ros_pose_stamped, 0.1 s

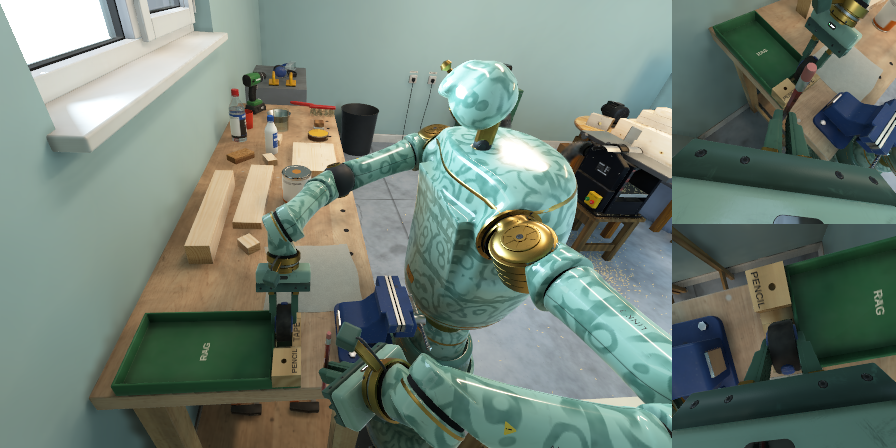R 497 176 83, 0 34 -94, 100 0 0, 32. L 415 371 197, 44 -56 -70, -79 -61 0, 7. Base. Camera 466 645 684, -11 -80 -59, -99 9 7
right_pose: {position: {x: 0.4966, y: 0.1756, z: 0.0831}, orientation: {x: -0.696, y: -0.697, z: -0.123, w: 0.121}}
right_gripper: {position: 0.0318}
left_pose: {position: {x: 0.4151, y: 0.3711, z: 0.1967}, orientation: {x: 0.828, y: -0.405, z: 0.348, w: 0.169}}
left_gripper: {position: 0.0065}
base: {forward: 0.0000, left: 0.0000, turn_left: 0.000}

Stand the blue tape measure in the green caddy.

right_pose: {position: {x: 0.4963, y: 0.1753, z: 0.0786}, orientation: {x: -0.696, y: -0.697, z: -0.124, w: 0.121}}
right_gripper: {position: 0.0216}
left_pose: {position: {x: 0.4150, y: 0.3710, z: 0.1968}, orientation: {x: 0.828, y: -0.405, z: 0.348, w: 0.169}}
left_gripper: {position: 0.0000}
